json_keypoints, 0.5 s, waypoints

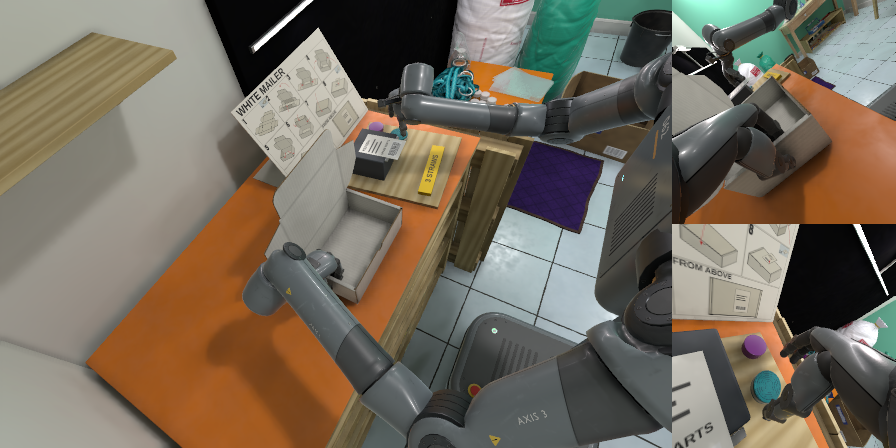R 631 -336 936, -1 0 -100, 63 -78 0, 76, tips 16 0 124, 28 92 125, 6 93 125, -17 93 121. L 564 202 910, -1 -11 -99, 10 99 -11, 8, tips 17 -34 124, 25 -58 125, 6 -58 124, -13 -56 121. Camera 290 452 1641, 38 -44 -81, -86 -48 -14
{"right": {"points": [631.8, -335.7, 1055.8, 600.7, -299.0, 935.9, 660.9, -373.4, 935.7], "thumb": [16.4, 0.5, 123.8], "index": [27.7, 92.3, 125.2], "middle": [5.6, 93.1, 124.7], "ring": [-16.7, 92.8, 121.5]}, "left": {"points": [564.6, 215.6, 1028.7, 565.0, 215.6, 907.9, 562.1, 188.3, 911.1], "thumb": [17.4, -33.9, 123.8], "index": [24.5, -58.5, 125.4], "middle": [5.6, -57.6, 124.2], "ring": [-13.4, -56.0, 121.1]}}

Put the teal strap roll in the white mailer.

{"right": {"points": [630.9, -335.5, 1008.7, 600.0, -298.8, 888.7, 660.3, -373.3, 888.7], "thumb": [16.5, 0.5, 123.8], "index": [27.3, 92.5, 125.2], "ring": [-16.5, 92.6, 121.4]}, "left": {"points": [564.7, 216.2, 1028.4, 566.5, 228.7, 906.1, 561.0, 176.2, 912.2], "thumb": [17.4, -22.1, 123.4], "index": [25.7, -72.1, 124.0], "middle": [5.6, -71.2, 124.0], "ring": [-14.5, -69.6, 121.1]}}
